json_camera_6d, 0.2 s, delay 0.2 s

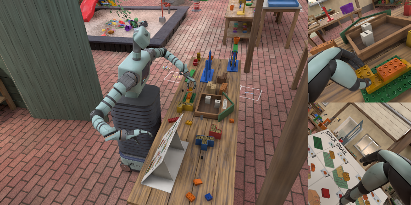R -56 215 1307, 67 57 48, 74 -57 -35, 81, tips 13 -10 103, 18 89 104, 3 90 105. L 336 -131 2038, -9 97 22, -93 -15 32, 26, tips 13 -19 104, 20 -58 105, 6 -58 105. Base. Camera 1946, -7 -80 -59
{"right": {"position": [-0.056, 0.215, 1.307], "rotation": [-0.076, -0.589, 0.805, 0.740, -0.574, -0.350], "gripper": 0.081, "thumb": [0.013, -0.010, 0.103], "index": [0.018, 0.089, 0.104], "middle": [0.003, 0.090, 0.105]}, "left": {"position": [0.336, -0.131, 2.038], "rotation": [-0.345, 0.174, -0.922, -0.935, -0.155, 0.320], "gripper": 0.026, "thumb": [0.013, -0.019, 0.104], "index": [0.020, -0.058, 0.105], "middle": [0.006, -0.058, 0.105]}, "base": [0.000, 0.000, 0.000]}

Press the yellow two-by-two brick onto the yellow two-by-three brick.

{"right": {"position": [-0.056, 0.215, 1.307], "rotation": [-0.076, -0.589, 0.804, 0.740, -0.574, -0.351], "gripper": 0.081, "thumb": [0.013, -0.010, 0.103], "index": [0.018, 0.089, 0.104], "middle": [0.003, 0.090, 0.105]}, "left": {"position": [0.335, -0.119, 2.047], "rotation": [-0.347, 0.182, -0.920, -0.934, -0.151, 0.323], "gripper": 0.012, "thumb": [0.014, -0.041, 0.098], "index": [0.019, -0.048, 0.102], "middle": [0.005, -0.047, 0.101]}, "base": [0.000, 0.000, 0.000]}
